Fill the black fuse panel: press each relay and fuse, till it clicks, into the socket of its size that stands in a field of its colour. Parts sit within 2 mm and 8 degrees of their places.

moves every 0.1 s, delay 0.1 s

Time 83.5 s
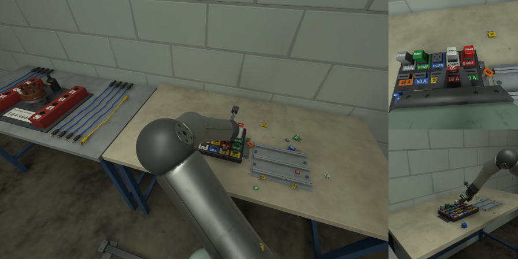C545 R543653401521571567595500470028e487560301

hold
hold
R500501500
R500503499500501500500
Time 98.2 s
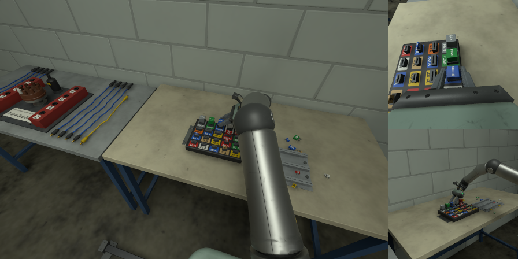C545 R534657419432570521530500595037e537576333

hold
hold
R500491500
R503483499499498499500
R512477497498492493500e500497499
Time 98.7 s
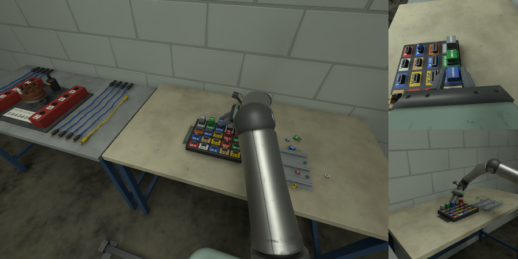C545 R534654419432571521530500595037e537575333

R522477495497485486504e502504503
R531483494498477479500e506512506
R541491494499471474500e509519508
R544497497501469472500e507519507
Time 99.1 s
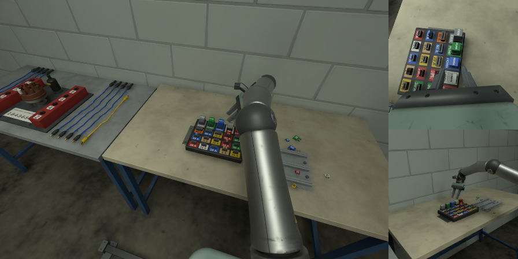C545 R545646417449586502502499600041e539577334

R544500500505469472500e499512505
R544503503509469473500e487501500
R544506506512468474500e478493496
R544508510515468475500
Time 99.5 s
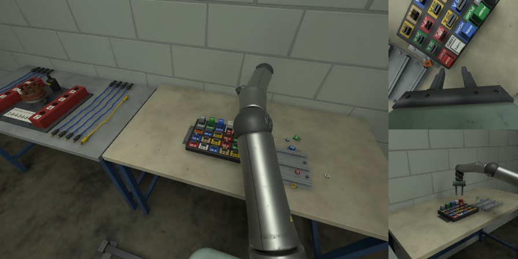C545 R565646417490599496456499590041e538582336

R545510512518468476500
R545512515522468479500
R544516517523469483500
R540521517522472486500
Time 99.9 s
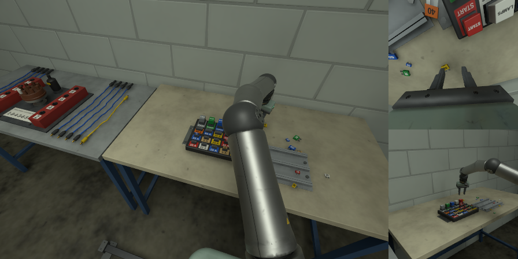C545 R584651423518595527418499557041e530574332

R534524515521476490500
R523524510515484494500
R514522506509492496500
R504514503505496498500
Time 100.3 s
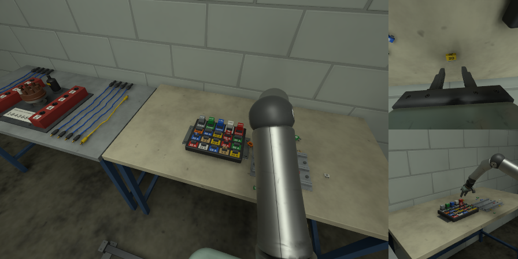C545 R598662429517581556404500528041e548568329

R502505500
hold
hold
R500503501503500500500e503499500
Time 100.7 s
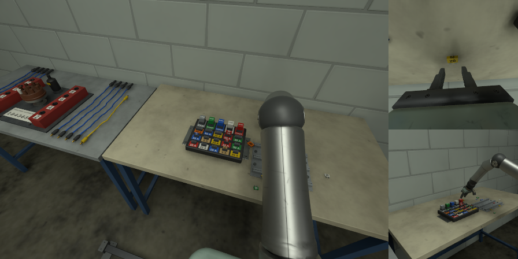C545 R598663429517580558404500527041e550568329

R500505500505500500500
R500507498505501499500
R501515496504501499500
R500516498505500499500
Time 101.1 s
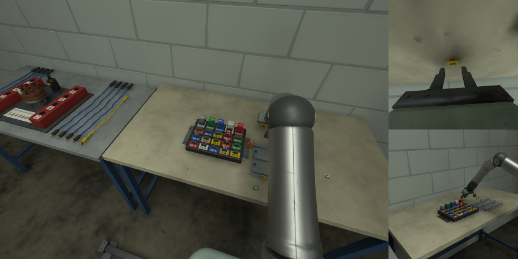C545 R598666429518576563404500528041e555567328

R500502500506500498500
R501493501
R498502502502500500500
R496510503
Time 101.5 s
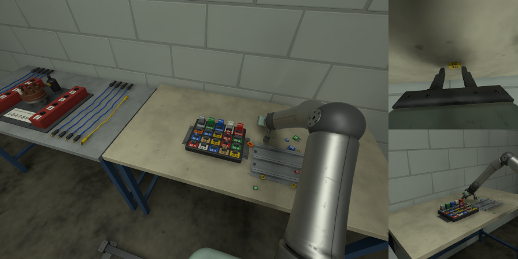C545 R598668429520571567404500528041e577567322

R502506500
R499502500
hold
hold
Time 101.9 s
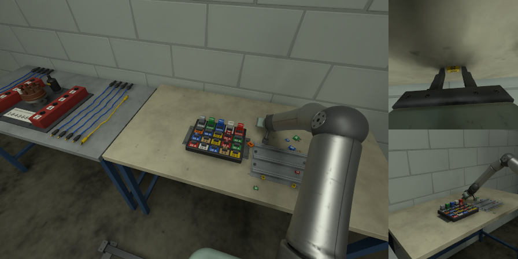C545 R598671429520571568404500528041e580569321

R499501500500500500460
hold
hold
hold
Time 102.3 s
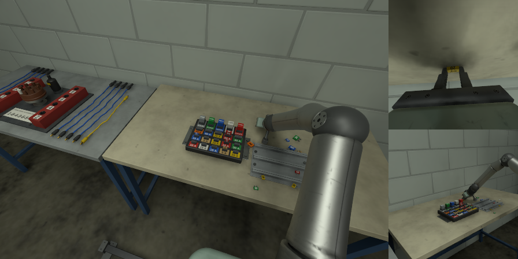C545 R598671429520571568404500528028e580569321

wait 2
R501493500
R500486500499499500500
R498482500499498500500
R496481500498497501500
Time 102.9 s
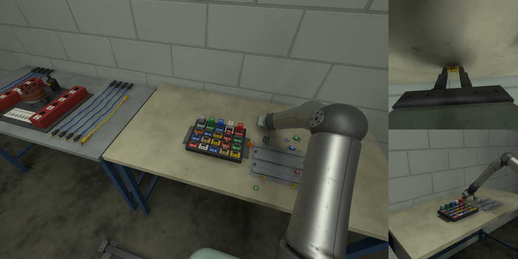C545 R598668429519571568404500528028e577567321

R497478499498496501500
R492471501498492500500
R486471497491481500500
R476469495485470501500
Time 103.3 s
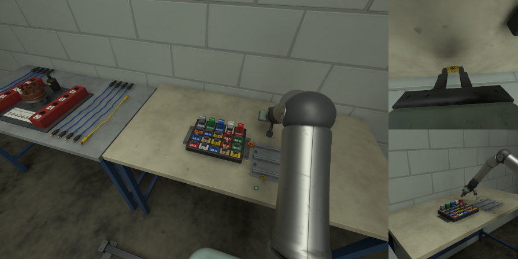C545 R596658429513573567402500520028e558561323

R471475491481466499500
R472483490481464496500
R469490490481462494500e497517511
R469492490482462492500e494521513
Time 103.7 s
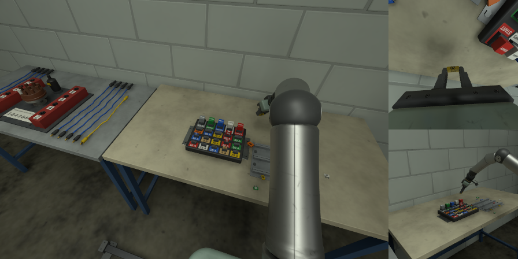C545 R583646425485590541407501464028e552563326

R468493489484461489500e491520513
R469495489486461486500e486518511
R468496488488461484500e478512508
R469497488490461483500e470504503
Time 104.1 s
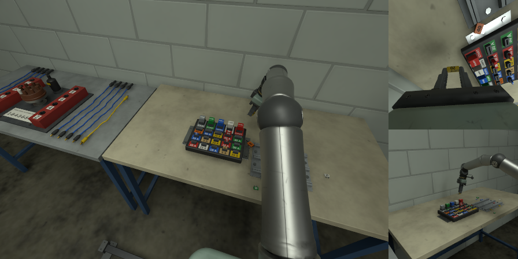C545 R570643421486598512437501422028e548569330

R470498487493461481500e463494496
R470500487496460480500e458485488
R470500487499461480500e456477480
R472500488502462480500e457472473
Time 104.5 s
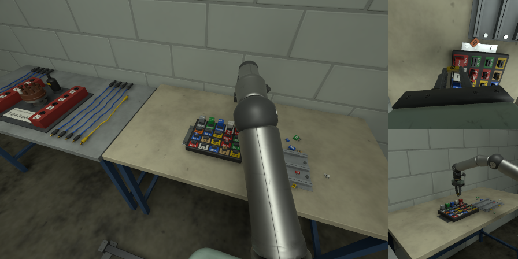C545 R555642415516599501501501400028e528564326

R473501488505462481500e460471468
R473502488508462482500
R474503489510462484500
R475505490512463486500
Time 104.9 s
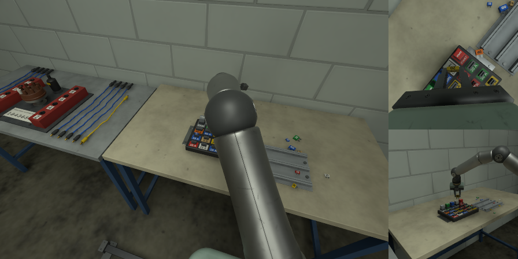C545 R545643410535591521551500414028e515554315

R477508491514465488500
R478511491514468491500
R482516493512474494500
R486518496509481496500
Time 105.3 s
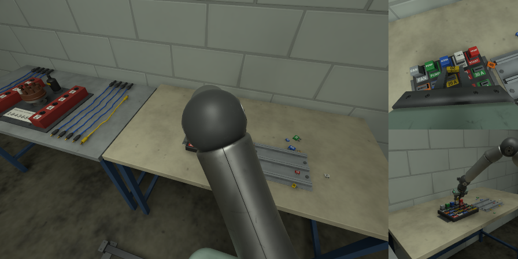C545 R534646406530577556588500452028e506546302

R492517498505489498500
R498513499
R501507500
hold
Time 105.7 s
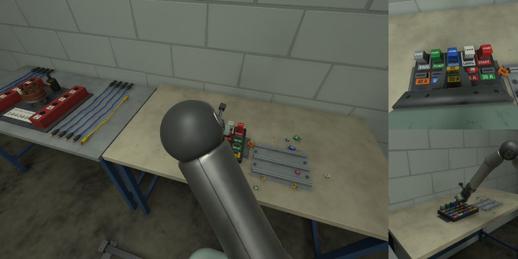C545 R531653405521571567595500470028e498550301

hold
R500501501
R500503501501500500500
R500504500
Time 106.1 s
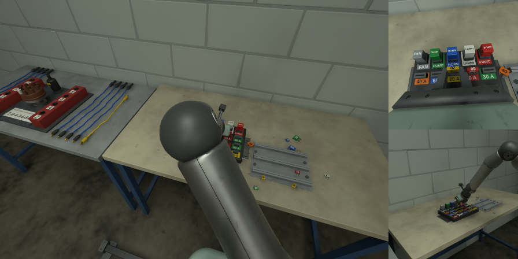C545 R531654405521570568595500470028e497552301

R499505499
R500505500
R500504500
R500503501
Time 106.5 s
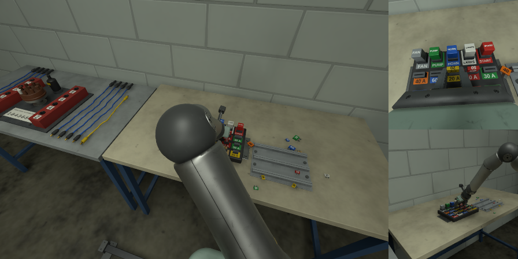C545 R531655405521570568595500470028e496553302

R500503501
hold
hold
R500509501
R500515501
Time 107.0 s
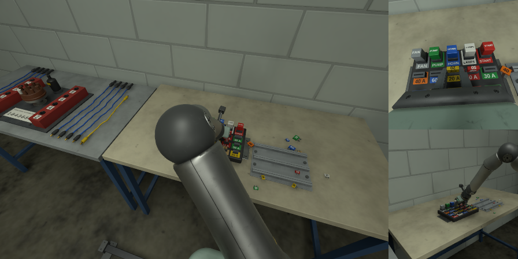C545 R530656405521570568595500470028e496553302

R500516501
R500518501
hold
R500514500
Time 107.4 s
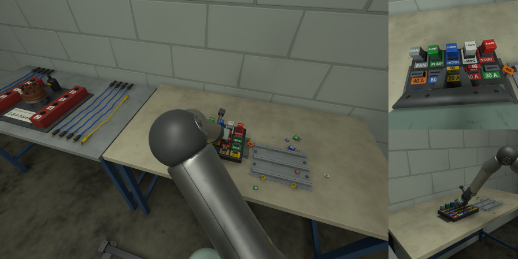C545 R531658405522568570595500470028e493556303

R500507500
R500500500
R500498500
hold
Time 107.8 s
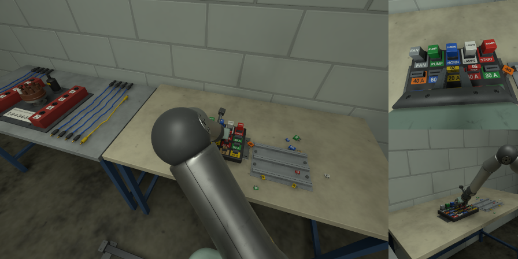C545 R530658405521570568595500470028e494555302

R500498500
hold
R500498500500500500510
R500499500500500500509
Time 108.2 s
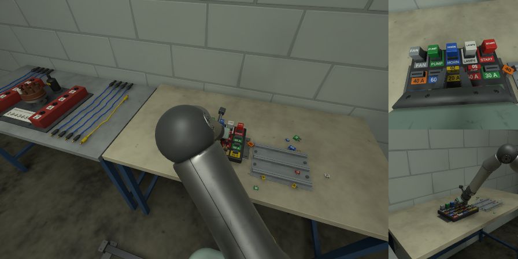C545 R531657405521570568595501470038e496554303

hold
hold
hold
R500501500
hold
